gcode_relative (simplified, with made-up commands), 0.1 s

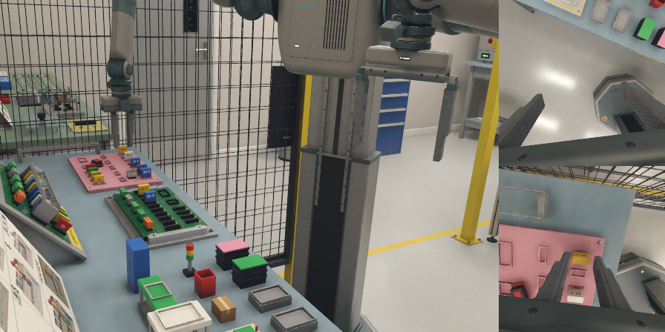R 194 -677 53, 0 0 -100, -86 51 0, 39. L 542 334 299, 0 0 -100, 0 -100 0, 128. Base. Camera 1381 531 514, -82 -48 -30, -52 86 4

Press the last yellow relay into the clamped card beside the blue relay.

T1 G91 G1 X-0.1 Y0.1 Z-3.7
